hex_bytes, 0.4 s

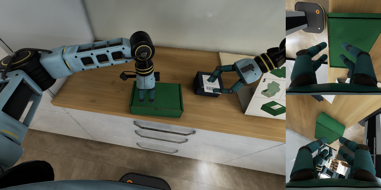R 278 374 323, -67 74 5, 31 33 -89, 27, tips 19 -22 131, 19 22 131, -19 22 131, -19 -22 131. L 22 432 309, 12 99 -8, 9 7 99, 34, tips 19 26 131, 19 -24 131, -19 -24 131, -19 24 130. Base. Head 10 54. Camera 563, 0 81 59, 100 0 0

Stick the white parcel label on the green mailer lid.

800800800800800800C1480080080080080080080080080080080080098089A717709668837D1680178E7DF8008A57DE8008A57D18007527DA800800800800800
